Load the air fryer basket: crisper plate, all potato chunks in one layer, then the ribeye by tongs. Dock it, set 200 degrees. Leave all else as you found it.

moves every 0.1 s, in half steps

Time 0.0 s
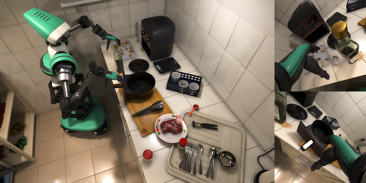C550 R451729465501600500591499541096t515488623i521606624m504606625r487607622l472604602e375738423 L442727570501600500409501458096t515512623i521394624m504394625r487393622l472396602e372699628

hold
hold
Li501500500r500511501l500502501
Li502500500m501500500r500542494l502524507
Li502500500m502500500r502563467l506554496
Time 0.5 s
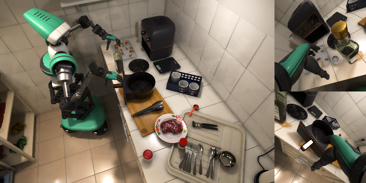C550 R451729465501600500591499542096t515488623i521606624m504606625r487607622l472604602e375738423 L442727570501600500409501458096t515512623i522395624m505394625r487424620l473412608e372699628

Lr503550448l507560468
Ll505537455
Ll501510466
Ll500500486
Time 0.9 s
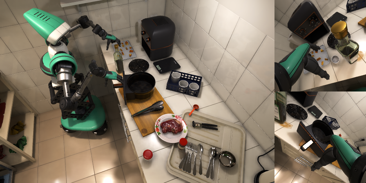C550 R451729465501600500591499542096t515488623i521606624m504606625r487607622l472604602e375738423 L442727570501600500409501458096t515512623i523394624m506394625r490461571l478462564e372699628

Lr500499495l500499494
hold
L498500502
L496500504 B500498500
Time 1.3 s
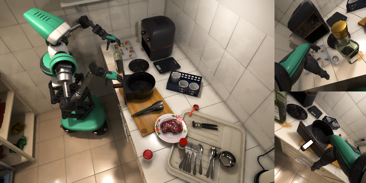C550 R451729465501600500591499542096t515488623i521606624m504606625r487607622l472604602e375738423 L441727570501600500409501458096t515512623i523394624m506394625r490460566l479461560e372699629

L496500504 B501497500
L496498504 B501497500
L496498506 B501496499
L493500511 B501495499
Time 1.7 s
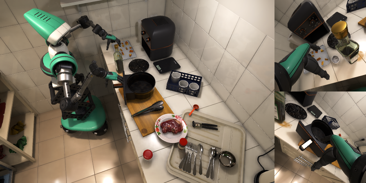C550 R452729463501600500591499541096t515488623i521606624m504606625r487607622l472604602e376738422 L442727570501600500409501458096t515512623i523394624m506394625r490460566l479461560e372700629

R498498500 L491500509 B501494500
L491500511 B501494500
L491498513 B502493499
L491498513 B502492499
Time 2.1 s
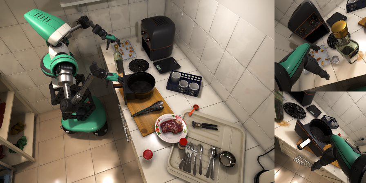C550 R453729461501600500591499541096t515488623i521606624m504606625r487607622l472604602e378738419 L441727570501600500409501458096t515512623i523394624m506394625r490460566l479461560e372700629

L491500515 B502491499
L489500515 B502491499
L485498517 B502491499
L485498519500498500500 B502490499
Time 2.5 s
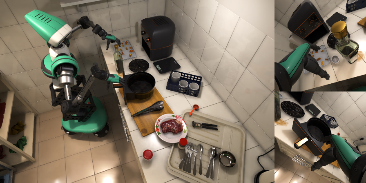C550 R455729457501600500591499541096t515488623i521606624m504606625r487607622l472604602e380738416 L441727570501600500409501458096t515512623i523394624m506394625r490460566l479461560e372701629

L486500521 B503489499
L485500519 B503488499
L486500521 B503487499
L484500523 B503487499
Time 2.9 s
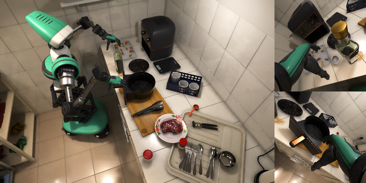C550 R459729452501600500591499541096t515488623i521606624m504606625r487607622l472604602e383738412 L442727570501600500409501458096t515512623i523394624m506394625r490460566l479461560e373702629

L482500524 B503487499
L480500526 B503486499
L480498526e478500522 B504485499
L482498526e476498522 B504485499
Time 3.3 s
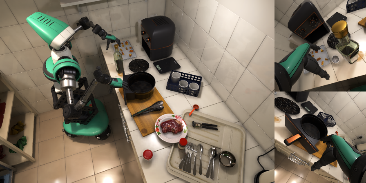C550 R462729447501600500591499540096t515488623i521606624m504606625r487607622l472604602e386738407 L441727570501600500409501458096t515512623i523394624m506394625r490460566l479461560e372702628

L482500526e476502522 B503485498
L480500528e476502520 B503484498
L478498528500498500500 B504484499
L478498528 B504484499
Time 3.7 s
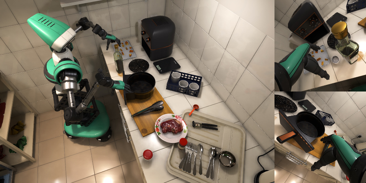C550 R466729441501600500592499540096t515488623i521606624m504606625r487607622l472604602e390738401 L441727570502600500410501457096t515512623i523394624m506394625r490460566l479461560e371703627

L480502530 B504483498
L478500530 B504483498
L478498528 B504483499
L476498530 B504483499
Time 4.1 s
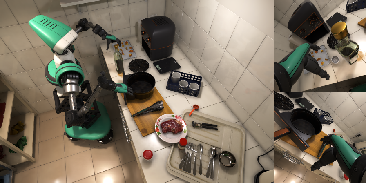C550 R470729435501600500592499540096t515488623i521606624m504606625r487607622l472604602e393738395 L442727570501600500409501458096t515512623i523394624m506394625r490460566l479461560e370704626

L476500532 B504482498
L478500530 B504483498
L480498530500498502500 B504483499
L478498530 B504482499
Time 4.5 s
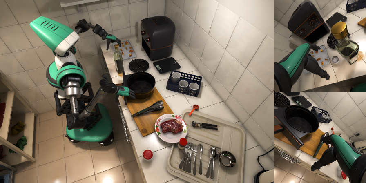C550 R474729428501600500592499539096t515488623i521606624m504606625r487607622l472604602e397738389 L442727570501600500409501458096t515512623i523394624m506394625r490460566l479461560e368706624

L476500532 B504482498
L476500530 B504483498
L478500530 B504483498
L478500532 B504483499
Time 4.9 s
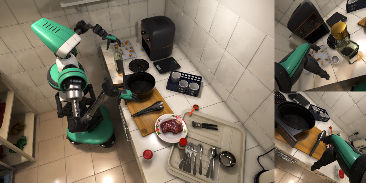C550 R478729421501600500592499539096t515488623i521606624m504606625r487607622l472604602e401738383 L442727570501600500409501458096t515512623i523394624m506394625r490460566l479461560e366707621

L478500530e459498513 B504483499
L478498528500498500500 B504483499
L478498528 B504483498
L478498528 B503483498
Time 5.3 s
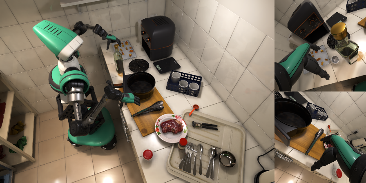C550 R482729415501600500592499538096t515488623i521606624m504606625r487607622l472604602e406738376 L442727570501600500409501458096t515512623i523394624m506394625r490460566l479461560e362707617

L478500528 B503484498
L480500528 B504485499
L480500528 B504485499
L482500528 B503485499
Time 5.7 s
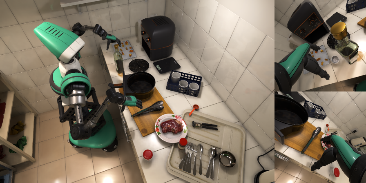C550 R485729410501600500592499538096t515488623i521606624m504606625r487607622l472604602e409738371 L442727570501600500409501458096t515512623i523394624m506394625r490460566l479461560e359709613

L482500526 B503485499
L482498524 B503486499
L482498522500498500500 B503486499
L484500523 B503487498
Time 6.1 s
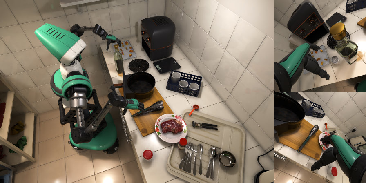C550 R489729403501600500593499538096t515488623i521606624m504606625r487607622l472604602e412738365 L442727569501600500409501458096t515512623i523394624m506394625r490460566l479461560e356709608

L484500523 B503488499
L486500521 B503489499
L485500519 B503489499
L485500517 B503489499
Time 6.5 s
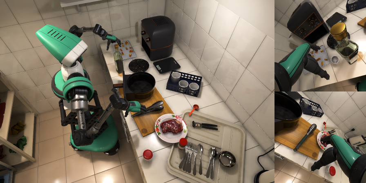C550 R492729399501600500593499537096t515488623i521606624m504606625r487607622l472604602e415738361 L442727570501600500409501458096t515512623i523394624m506394625r490460566l479461560e353710604

L487498517 B502490499
L489498517 B502491499
L489500515 B502492499
L489500515 B502492499
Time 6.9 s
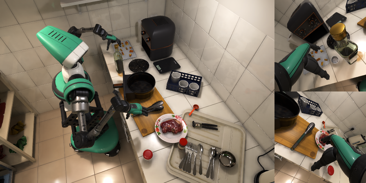C550 R494729395501600500593499537096t515488623i521606624m504606625r487607622l472604602e417738358 L442727569501600500409501458096t515512623i523394624m506394625r490460566l479461560e351710601

L491500513 B501493499
L491500511 B501493500
L493500509 B501494500
L493498509 B502495500
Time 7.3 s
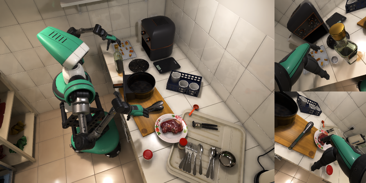C550 R495729393501600500593499537096t515488623i521606624m504606625r487607622l472604602e418738355 L442727569501600500409501458096t515512623i523394624m506394625r490460566l479461560e350711598

L494498506 B501496499
L496500506
L496500504 B500498500
hold
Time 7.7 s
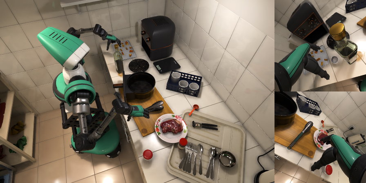C550 R496729392501600500593499537096t515488623i521606624m504606625r487607622l472604602e419738354 L442727569501600500409501458096t515512623i523394624m506394625r490460566l479461560e349711596

hold
hold
L500500502
hold
hold
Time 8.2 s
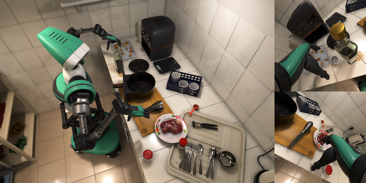C550 R496729392501600500593499537096t515488623i521606624m504606625r487607622l472604602e419738354 L442727569501600500409501458096t515512623i523394624m506394625r490460566l479461560e349711596

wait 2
R500498502
R502496506502500498500
R505494510506500498500
R507492513508500495500e508508505
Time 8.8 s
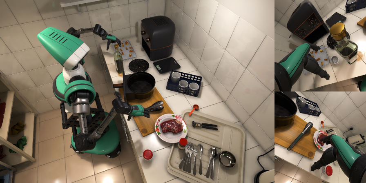C550 R496729393502600502593498537096t515488623i521606624m504606625r487607622l472604602e419738354 L442727569501600500409501458096t515512623i523394624m506394625r490460566l479461560e349711596

R512490519510500495500e515510507
R514486525513498493500e517510509
R514482529515498493500e517510509
R515476535517498491500e521510510
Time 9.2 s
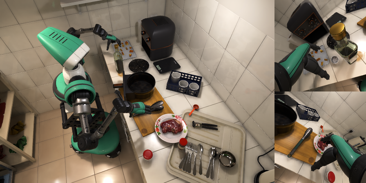C550 R499726398506599511592490537096t515488623i521606624m504606625r487607622l472604602e423740356 L442727569501600500409501458096t515512623i523394624m506394625r490460566l479461560e349711596

R515472539519498490500e523510510
R517468543521496490500e527510512
R518462549523496488500e529510516
R516454553525496488500e533510517
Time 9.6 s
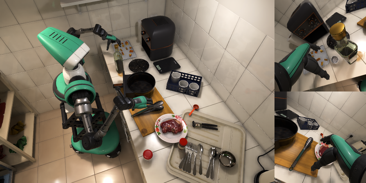C550 R503720407512596524591480537096t515488623i521606624m504606625r487607622l472604602e428742358 L442727569501600500409501458096t515512623i523394624m506394625r490460566l479461560e349711596

R512450555527494488500e536508519
R511448557527492490500e538506519
R507448562525490492500e540504521
R503456564524490496500e542504525
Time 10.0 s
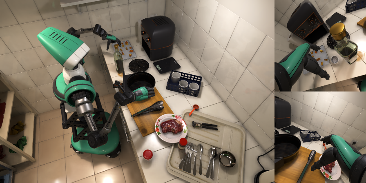C550 R506708421517588544586465537096t515488623i521606624m504606625r487607622l472604602e436743362 L442727569501600500409501458096t515512623i523394624m506394625r490460566l479461560e349711596

R499468568520488500500e545506531
R496478573514486505500e547502532
R490482577511484507500e549498534
R484482580507482509500e551494536
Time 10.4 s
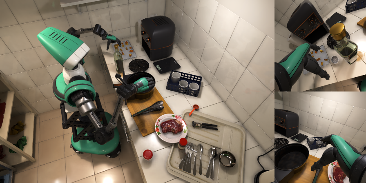C550 R504702437510583554583463541096t515488623i521606624m504606625r487607622l472604602e446742368 L442727569501600500409501458096t515512623i523394624m506394625r490460566l479461560e349711596

R480478582505482508500e551486540
R476474582502482506500e549480538
R470474583498484506500e549474538
R466476581496484504500
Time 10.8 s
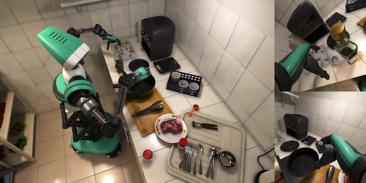C550 R499697454498583555579467552096t515488623i521606624m504606625r487607622l472604602e457737376 L442727569501600500409501458096t515512623i523394624m506394625r490460566l479461560e349711596

R464474579494484502500
R462476575490486501500e539454535
R459478569488488501500e535448531
R457480564488492499500e528444530
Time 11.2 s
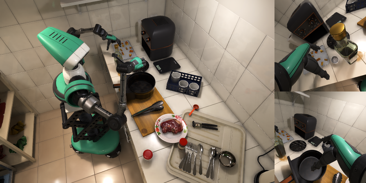C550 R491692470492587548574473562096t515488623i521606624m504606625r487607622l472604602e466727384 L442727569501600500409501458096t515512623i523394624m506394625r490460566l479461560e349711596

R459484559486494497500e524442528
R462486553484496495500e520440528
R464490547484498495500e514438523
R467492541484500495500e508434519
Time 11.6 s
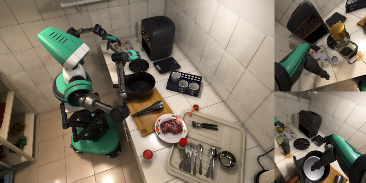C550 R482690482493593537571479567096t515488623i521606624m504606625r487607622l472604602e470715390 L442727569501600500409501458096t515512623i523394624m506394625r490460566l479461560e349711596

R471494534483502493500e503436516
R474496528483504491500e501442518
R480498522483506491500e499446516
R483498517485508493500e491444509
